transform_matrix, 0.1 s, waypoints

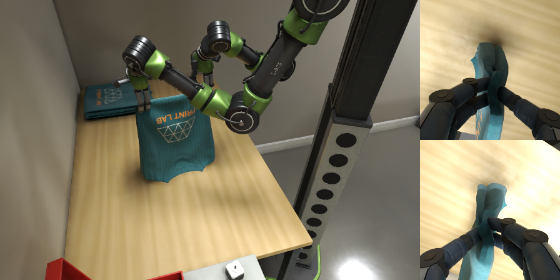R 405 38 1145, 2 3 -100, -88 48 0, 2, tips 0 -15 145, 12 4 146, -12 5 147. L 574 190 1144, 0 0 -100, 64 -76 0, 3, tips 0 15 144, 12 -5 146, -12 -4 146. Base. Camera 149 972 1716, 18 -75 -64, -97 -24 1
right matrix: -0.480 -0.877 0.021 0.405 -0.876 0.481 0.033 0.038 -0.039 -0.003 -0.999 1.145; gripper: 0.002; thumb: 0.000 -0.015 0.145; index: 0.012 0.004 0.146; middle: -0.012 0.005 0.147
left matrix: 0.764 0.645 0.002 0.574 0.645 -0.764 0.000 0.190 0.001 0.001 -1.000 1.144; gripper: 0.003; thumb: 0.000 0.015 0.144; index: 0.012 -0.005 0.146; middle: -0.012 -0.004 0.146
base: 0.000 0.000 0.000

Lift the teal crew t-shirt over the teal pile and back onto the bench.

right matrix: -0.479 -0.878 0.022 0.422 -0.877 0.479 0.032 0.025 -0.038 -0.004 -0.999 1.178; gripper: 0.001; thumb: 0.000 0.019 0.125; index: 0.012 -0.022 0.131; middle: -0.012 -0.021 0.131
left matrix: 0.704 0.710 0.000 0.574 0.710 -0.704 -0.001 0.193 -0.001 0.001 -1.000 1.176; gripper: 0.000; thumb: 0.000 -0.016 0.126; index: 0.012 0.020 0.131; middle: -0.012 0.020 0.131
